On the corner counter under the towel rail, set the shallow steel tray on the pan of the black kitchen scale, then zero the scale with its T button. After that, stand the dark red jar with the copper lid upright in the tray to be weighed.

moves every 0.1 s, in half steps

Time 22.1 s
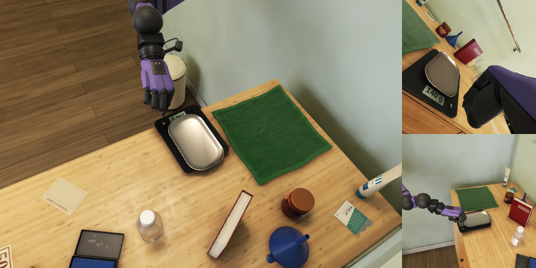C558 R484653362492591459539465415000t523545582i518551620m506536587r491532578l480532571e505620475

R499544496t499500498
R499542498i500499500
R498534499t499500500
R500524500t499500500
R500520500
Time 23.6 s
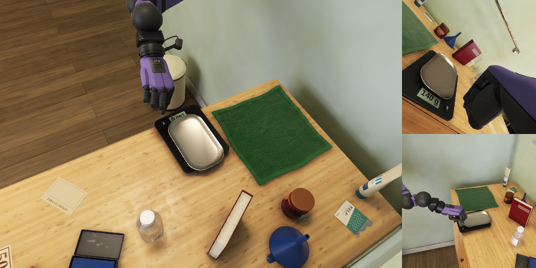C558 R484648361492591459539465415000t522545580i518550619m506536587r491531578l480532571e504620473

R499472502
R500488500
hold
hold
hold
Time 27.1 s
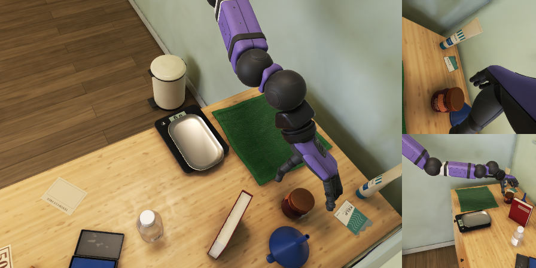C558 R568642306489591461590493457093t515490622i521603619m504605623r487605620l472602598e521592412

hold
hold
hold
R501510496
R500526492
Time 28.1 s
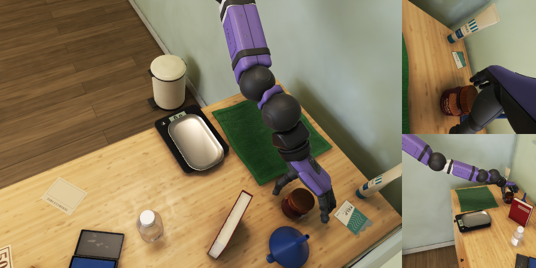C558 R569656303489591461590493457093t515491622i521603619m504604623r487605620l472601599e523586407

R500528500l500491504
R500514500t500512500m500489500r500490499l500492504
Rt500512500i500491502m500489500r500490500l500494502
R499502502t500510500i500484501m500489500r500489500l500495502
Rt500507500i500484501m500488500r500488500l501493502
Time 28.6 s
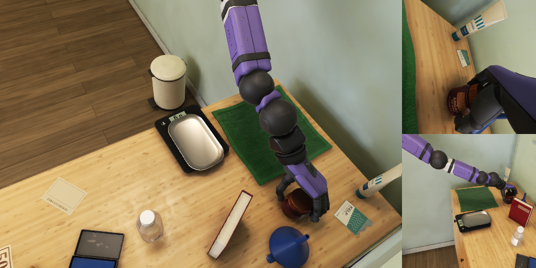C558 R569660304489591461590493457060t515511622i521586623m504585623r487586620l472589604e524584405

Rt500505500m500490500r500489500
Rt500494500i500505500m500494500r500495500l500493502
Rt501505500i499500500m500499500r500498500l500494502
R500500500t501516498i499494499m500498498
Rt502526496i500487499m500496498
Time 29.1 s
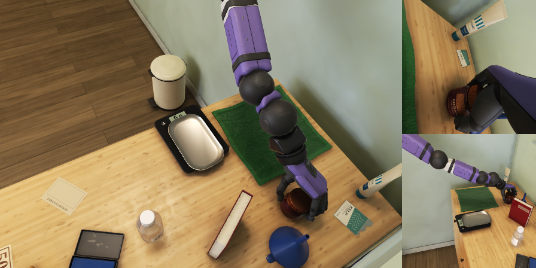C558 R569660304489591461590493457056t515510622i521581623m504580623r487577620l472579607e524583405

Rt501522496m500493498
R500496500t501523495i500483498m501487498r500495500l500495501
R500480500
R498462501
R483448510i499484499m500488498
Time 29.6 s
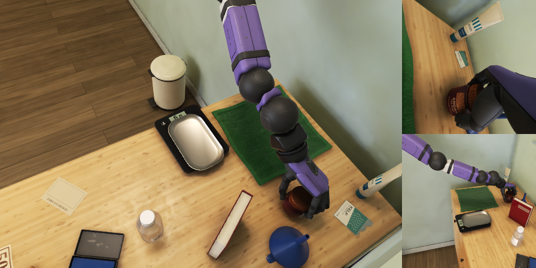C558 R569656304489591461590493457053t516512623i522581623m504580623r487572620l472574608e523586407

R466446524500504500500
R443458542499508502500
R424476556500512500500
R407490565500516500500
R402496568500518500500
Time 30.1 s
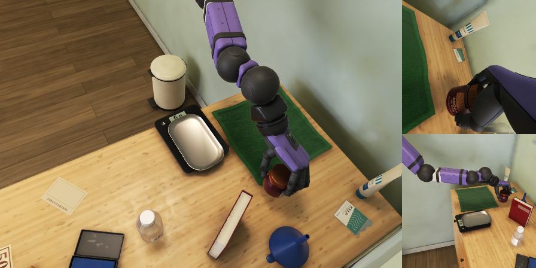C558 R553648315486591462586493450053t516513623i521581623m504580623r487572620l472574608e514603424

R407494567500518500500
R405494567500518500500
R405494567500518500500
R405496567500518500500
R405496567500516500500
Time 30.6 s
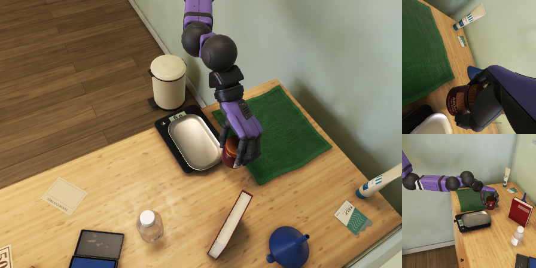C558 R529647332480591464578492437053t516513623i521581623m504580623r487572620l472574608e506614444

R405496567500516500500
R415502559500514500500
R431512547502510501500
R454522531502506501500t499523495
R475532516
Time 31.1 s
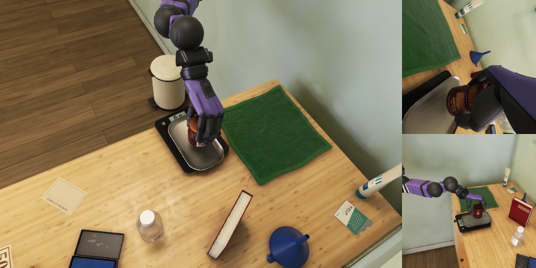C558 R509649346476591467571493430053t516512623i521581623m504580623r487572620l472574608e502617457

R492530506
R498514499499500502500
hold
hold
hold
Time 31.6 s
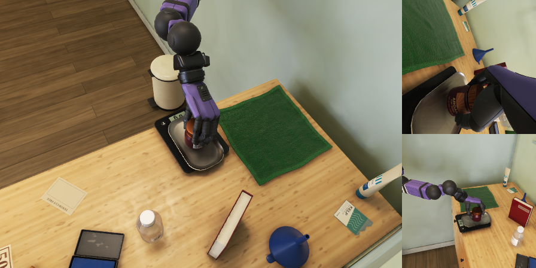C558 R508653347476591467571493429053t515512623i521581623m504580623r487572620l472574608e502618459

R500502500
R500506500
R500510500
R500510500
R500512500
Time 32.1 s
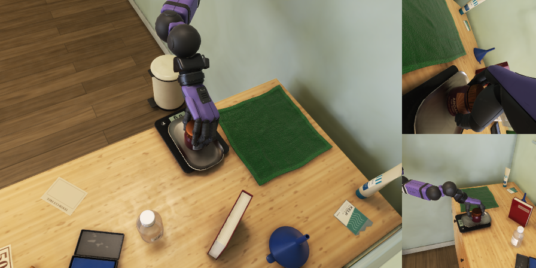C558 R508655347476591467571493429053t515512623i521581623m504580623r487572620l472574608e503618459

R500512500
R500498500
hold
hold
hold
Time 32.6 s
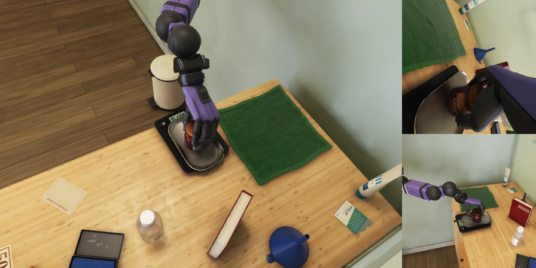C558 R508655346476591467570493429053t514512623i521581623m504580623r487572620l472574608e503618459

hold
hold
Rt501516497i499489499m501492498
Rt500504500i500498500m500498500
Rt500499500i500501500m500501500r500501500l500501500
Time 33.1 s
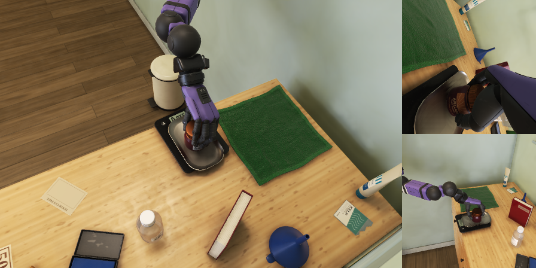C558 R508655346476591467571493429055t514512623i521582623m504581623r487572620l472574608e503618459

Rt500497500i500502500m500502500r500503500l500503500
Rt500497500i500503500m500503500r500504500l500504499
Rt500495500i500505500m500505500r500507500l500507499
Rt500489499i500512498m500512499r500520500l500518495
Rt501486499i500514497m500516499r500524500l499520493
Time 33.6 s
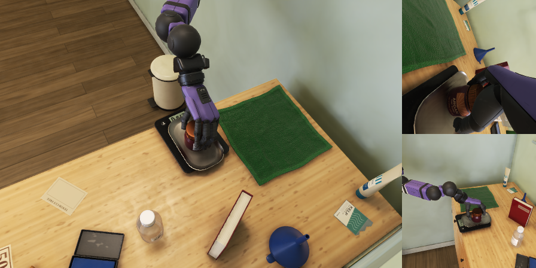C558 R508655346476591467570493429075t514502622i521592622m504591623r487587620l472588605e503618459

Rt501490499
Ri500505499m500506500
Rl500502499
hold
R500496500t500495500i500504499m500505500r500505500l500504498
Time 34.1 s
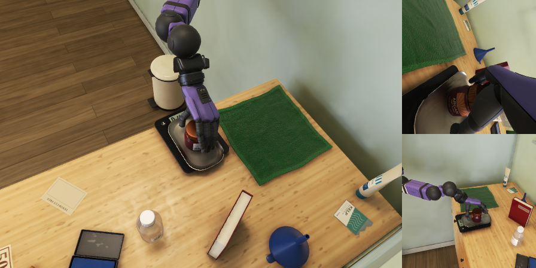C558 R508655347476591467570493429090t515495622i521600620m504600623r487601620l471598600e503618459

R500480500499502498500
R499456502497504497500
R499430510495506495500
R499422525493508490500
R498436551488516484500
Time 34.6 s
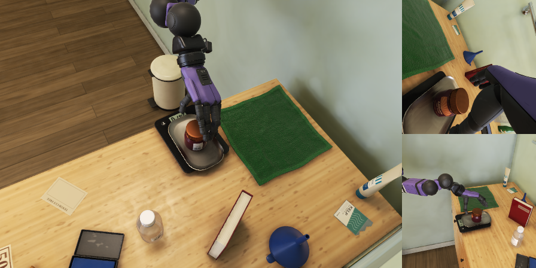C558 R507640349479591464566486426093t515490622i522603619m504605623r487605620l471602598e502618459

R498458574485520479500
R501474585484522477500
R499478572483520479500
R500484554488516484500
R499490535493510490500
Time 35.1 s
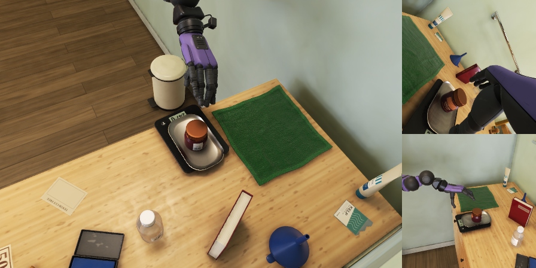C558 R507634367488589455549466420093t515490622i522603619m504605623r487605620l471602598e509620483

R498494514
hold
R500500500
hold
hold
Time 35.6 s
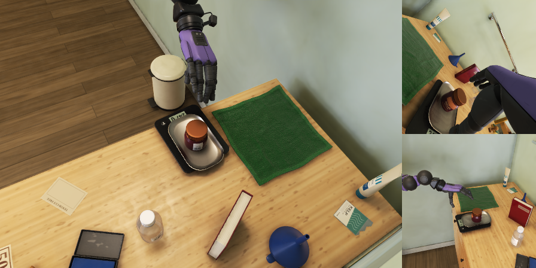C558 R507633368488588455548465419093t515490622i522603619m504605623r487605620l471602598e510619485

hold
hold
hold
hold
hold
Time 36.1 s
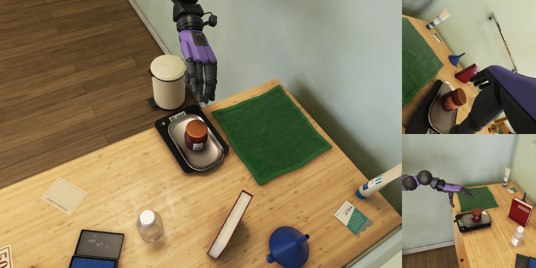C558 R507633368488588455548465419093t515490622i522603619m504605623r487605620l471602598e510619485

done
